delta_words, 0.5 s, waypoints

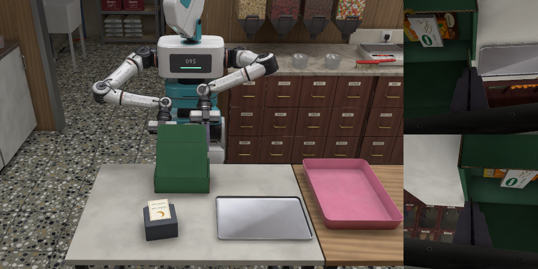R -178 943 1430, -6 60 -80, 99 -5 -11, 2. L 24 897 1428, 4 75 -66, 99 5 11, 2. Base. Camera 1072, 0 50 87, 100 -1 0

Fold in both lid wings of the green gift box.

R right 1 down 21 away 8 tipnear 13 close 2 L left 1 down 22 away 19 tipnear 13 open 22
